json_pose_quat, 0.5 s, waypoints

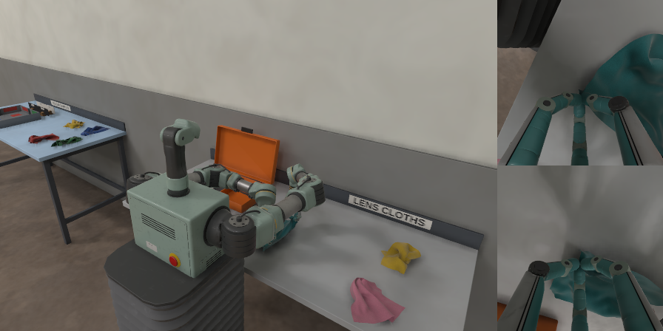R 630 -101 62, 3 0 -100, -100 9 -3, 3, tips 0 -10 143, 9 5 142, -8 3 142. L 386 -88 61, -2 0 -100, 44 90 -1, 0, tips 0 9 144, 4 -1 142, -6 -5 144. Base. Camera -569 -685 966, 74 52 -43, 58 -81 1
{"right": {"position": [0.630, -0.101, 0.062], "rotation": [0.010, -0.676, 0.737, -0.010], "gripper": 0.003, "thumb": [0.000, -0.010, 0.143], "index": [0.009, 0.005, 0.142], "middle": [-0.008, 0.003, 0.142]}, "left": {"position": [0.386, -0.088, 0.061], "rotation": [0.011, -0.225, -0.974, 0.004], "gripper": 0.000, "thumb": [0.000, 0.009, 0.144], "index": [0.004, -0.001, 0.142], "middle": [-0.006, -0.005, 0.144]}, "base": [0.000, 0.000, 0.000]}

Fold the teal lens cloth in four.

{"right": {"position": [0.632, -0.102, 0.080], "gripper": 0.000, "thumb": [0.000, -0.002, 0.138], "index": [-0.003, -0.001, 0.134], "middle": [0.003, -0.002, 0.135]}, "left": {"position": [0.388, -0.086, 0.079], "rotation": [0.010, -0.220, -0.975, 0.005], "thumb": [0.000, -0.004, 0.138], "index": [-0.006, 0.004, 0.134], "middle": [0.009, 0.004, 0.134]}}
